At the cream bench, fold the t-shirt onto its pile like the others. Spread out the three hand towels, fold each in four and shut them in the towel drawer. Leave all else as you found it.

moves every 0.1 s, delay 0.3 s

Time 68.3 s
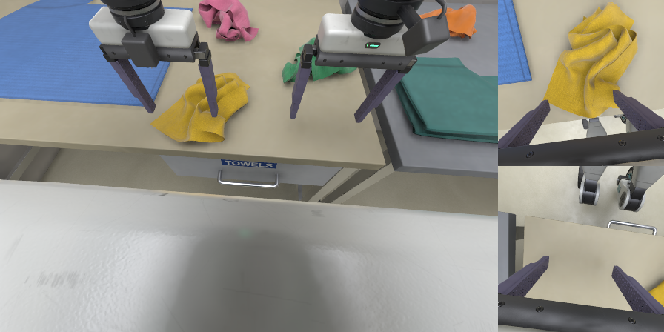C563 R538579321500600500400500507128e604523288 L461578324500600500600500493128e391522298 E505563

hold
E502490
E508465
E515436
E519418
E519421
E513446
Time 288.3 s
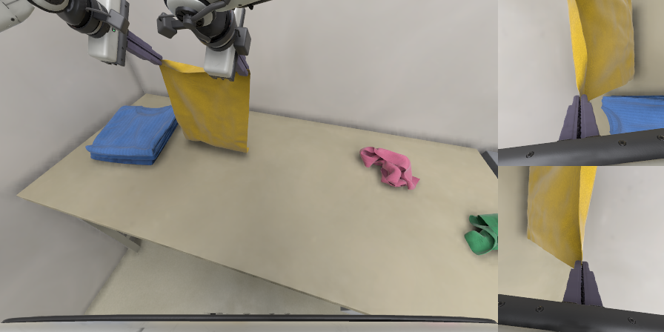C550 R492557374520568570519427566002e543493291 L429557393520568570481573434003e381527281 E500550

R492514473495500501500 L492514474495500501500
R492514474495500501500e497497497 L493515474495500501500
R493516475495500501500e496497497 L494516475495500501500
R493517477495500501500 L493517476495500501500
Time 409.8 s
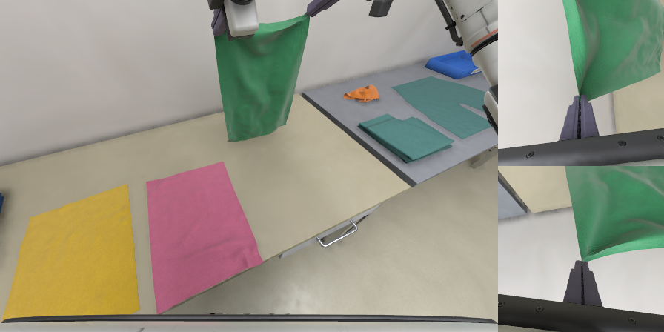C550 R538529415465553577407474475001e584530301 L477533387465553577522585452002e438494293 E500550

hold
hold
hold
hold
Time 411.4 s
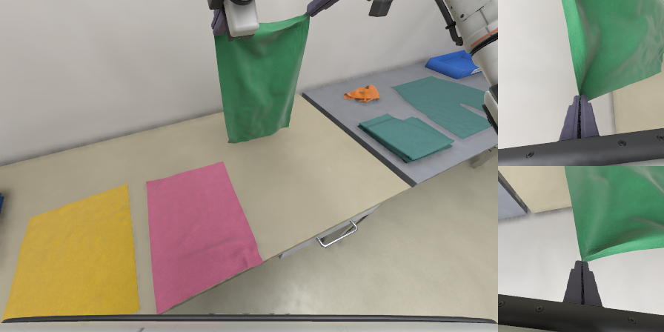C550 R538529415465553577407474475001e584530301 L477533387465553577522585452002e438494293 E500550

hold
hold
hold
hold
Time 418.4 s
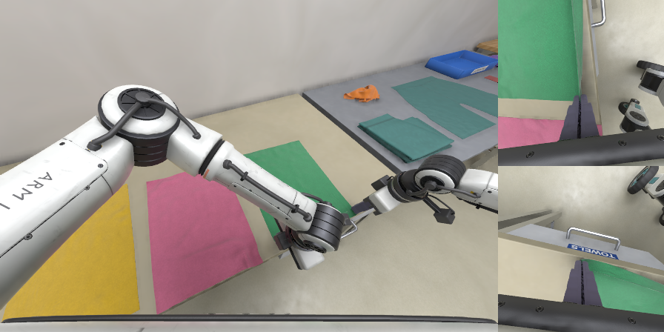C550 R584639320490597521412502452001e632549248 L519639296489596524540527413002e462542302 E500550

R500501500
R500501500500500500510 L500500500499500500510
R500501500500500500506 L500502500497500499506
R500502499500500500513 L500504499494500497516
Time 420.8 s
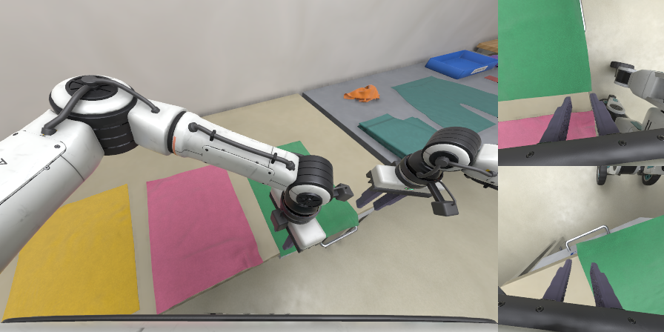C550 R584624318501599511403499523038e630548252 L519624294499600503536503407038e448538305 E500550

R498498503499517501500 L499498502
R498498503498517501500 L499498502
R498498502498517501500 L499498502
R497498502499517501500 L499498502
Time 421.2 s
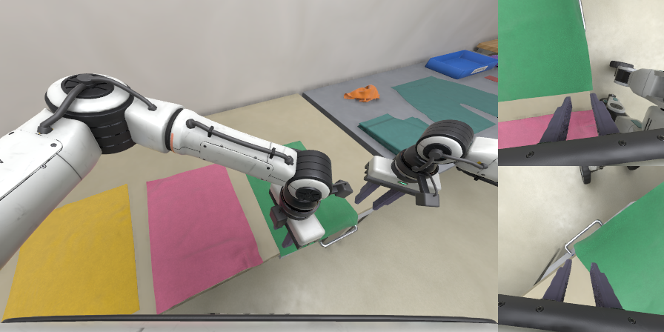C550 R583623319502600508412498548038e629549256 L519623295499600502535502407038e447538305 E500550

R497499502499517501500 L499499502499501499500
R498499503498517502500 L500499502
R498499502498517502500e498499505 L500499501
R498499502499517501500 L500499501
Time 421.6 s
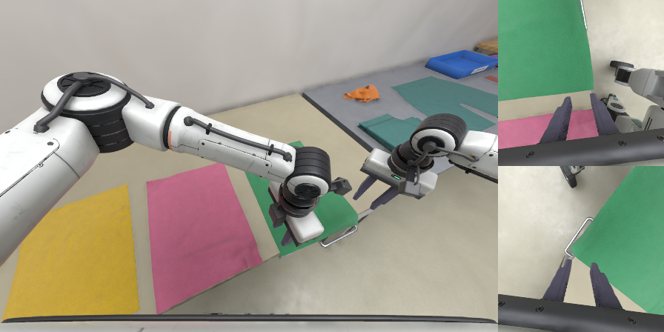C550 R582622320502600505426498567038e628551258 L518622296500600501535501406038e446537305 E500550

R498499502499517501500
R498500502498517501500 L499499501499501500500
R498500502498517501500
R498500501498515501500
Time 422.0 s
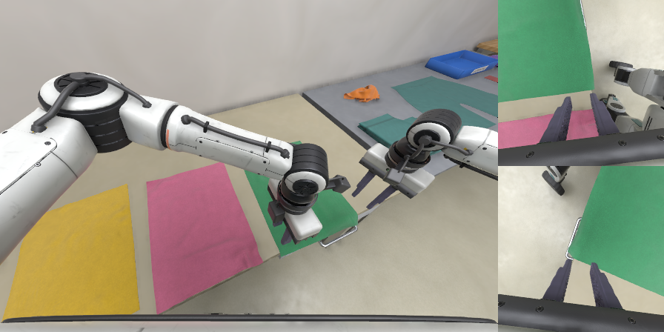C550 R581622321501600502447498585038e627551260 L518622296500600501535501406038e446537305 E500550

R500500500499509501500
R500500500500503500500
hold
hold
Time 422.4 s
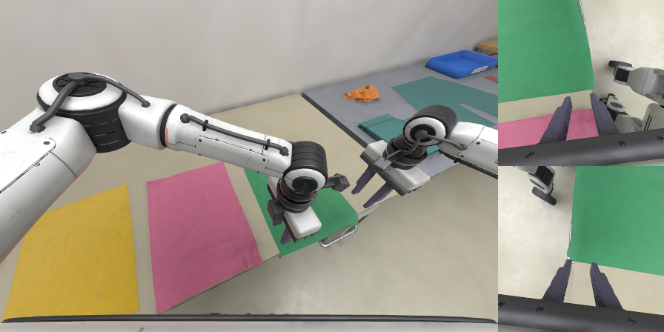C550 R580622321500600500466500594038e626552262 L518622297500600500534500406038e445537305 E500550

R504516493496500499500 L504516499496500499500e501509499
R508531486493500497500 L507531499492500497500
R508533487492500497500 L507533500491500497500
R505528490492500497500 L505528499492500497500
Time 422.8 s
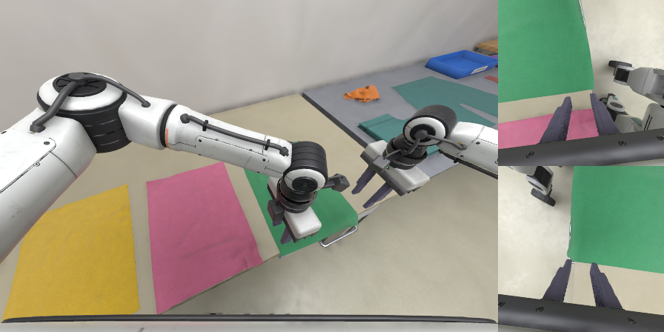C550 R581625320501600497466503594038e626553262 L519625297501600498534498406038e446540305 E500550

R503522495494500498500 L503522499495500497500
R501518498497500499500 L501518500498500498500
R500514500 L500514501
R500510500 L500511500500500500500
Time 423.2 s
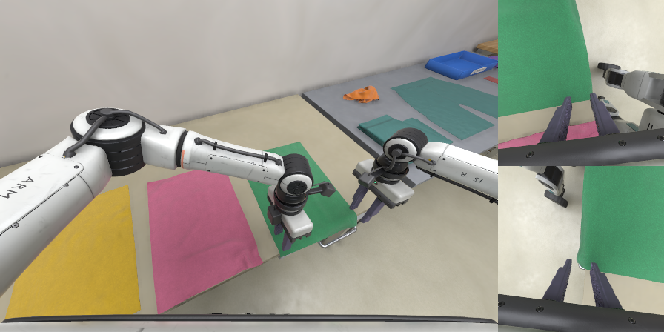C550 R583639316505599486467515593038e623558265 L521639296505599486534485407038e445551304 E500550

R500505500
R500502500
L500502500
hold
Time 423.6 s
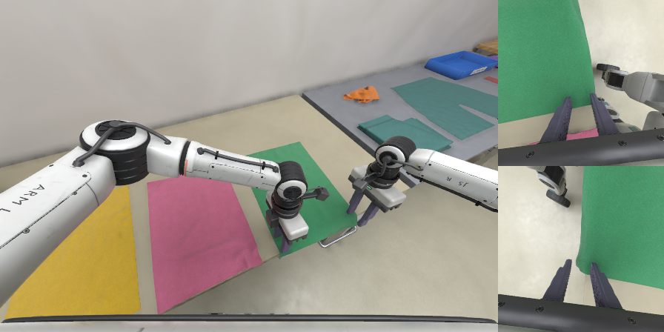C550 R583643316505599485467516593037e622559266 L521643296505599485533484407038e446554304 E500550

R500499501 L500499500
R497499508 L499499503
R494500516 L498500507
R493499517 L497500508
R494499515 L497500507
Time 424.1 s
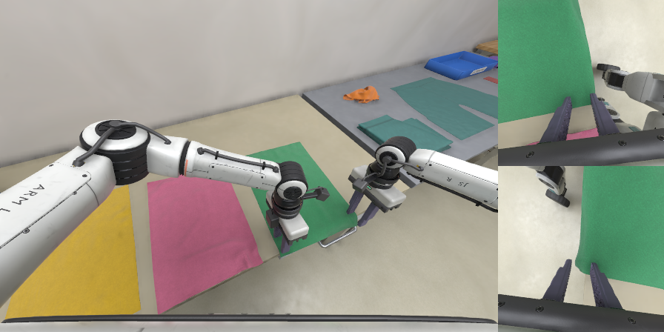C550 R582643318505599485467516593037e621560267 L521643297505599486533485407038e445554304 E500550

R496500513 L498500506
R497500512 L498500505
R497500509 L498500504
R498500506 L499500503
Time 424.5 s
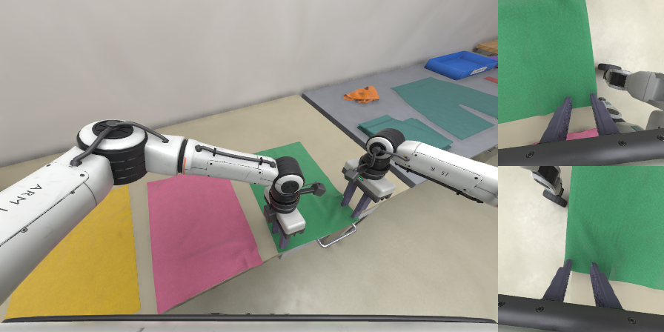C550 R580643324505599485467516593038e617561272 L520643300506599485533484407038e444554304 E500550

R498501504504499501500 L500500501504500501500
R499501503508500503500 L500501500508500503500
R500502501509500504500 L500502500510500504500
R500503501509500503500 L500503501509500503500
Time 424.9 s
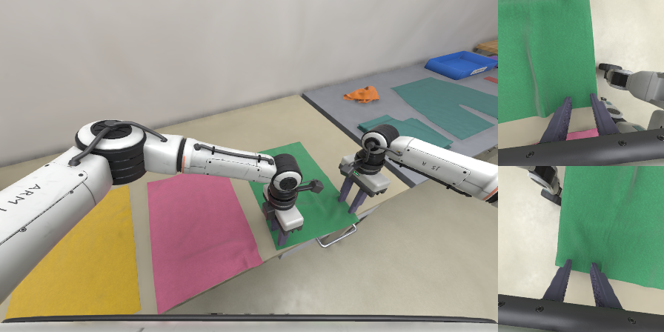C550 R579643327504599489466512593038e616561273 L519643301504599489534488407038e444553303 E500550

R500502500506500502500 L500502501506500502500
hold
hold
R500501500
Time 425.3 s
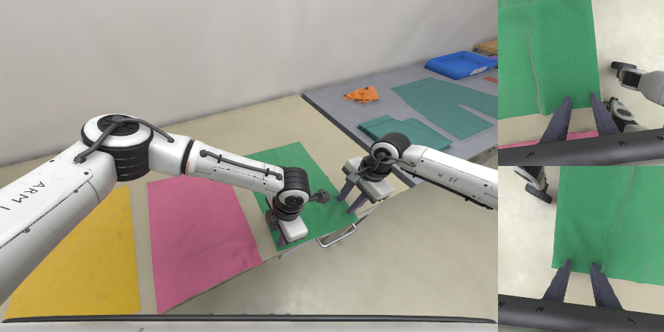C550 R579644327500600500466500594038e620561267 L519644301500600500534500406038e448551304 E500550

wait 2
R500501500 L500501500
R500502500 L500502500
R500502499 L500502500
R500502499
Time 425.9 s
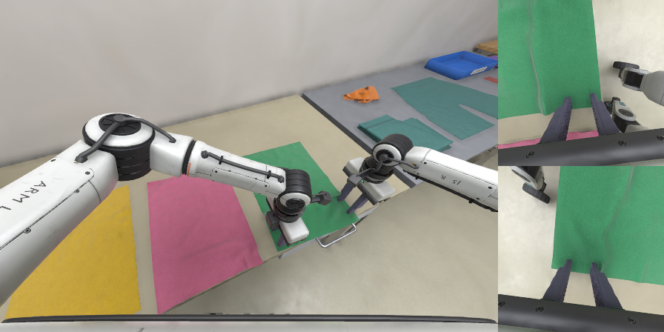C550 R579644328500600500466500594038e620561267 L519644301500600500534500406038e448551304 E500550

hold
hold
R501498498
R501494497
R502495494
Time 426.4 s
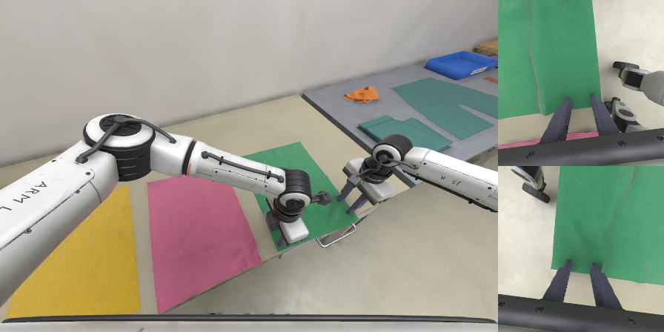C550 R579644328500600500466500594038e621561267 L519644302500600500534500406038e448551304 E500550

R502499492
R502504493
R501507496
R501505498
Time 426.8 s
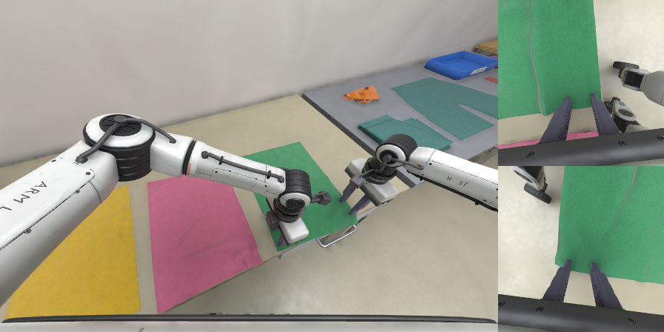C550 R580643325500600500466500594038e622560265 L519644302500600500534500406038e448551304 E500550

hold
R500502500
hold
hold
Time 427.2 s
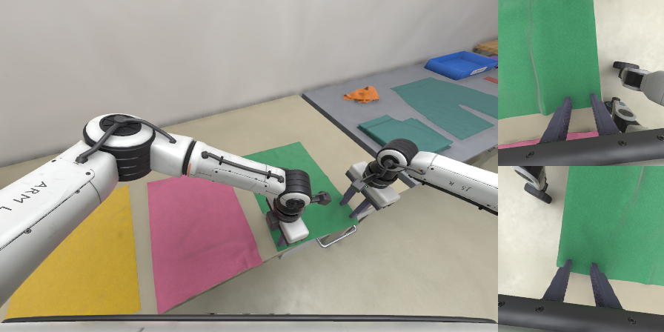C550 R580644324500600500466500594038e623560264 L519644302500600500534500406038e448551304 E500550

R496502510
R493502521
R492502523
R493502519
R494502516
R496502513
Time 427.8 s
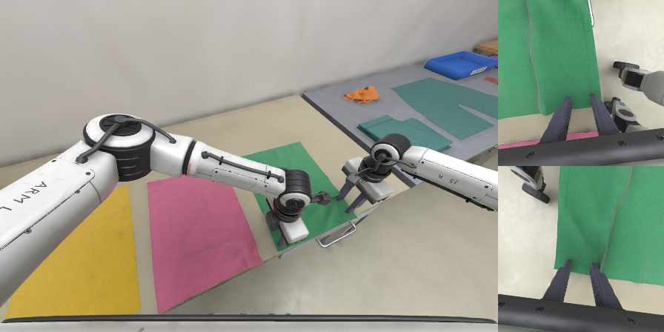C550 R578644330500600499466500594037e619562269 L519644301500600500534500406038e448551304 E500550

R497503509
R498502506
R499498502
R501494499
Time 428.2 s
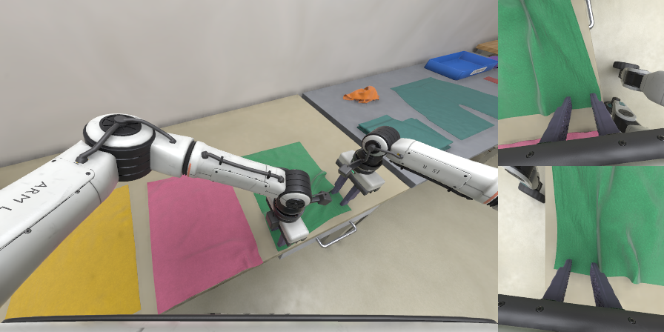C550 R576644336500600500466500594037e615563274 L519644302500600500534500406038e448551304 E500550

R502491496
R503490493
R504492489
R504494488
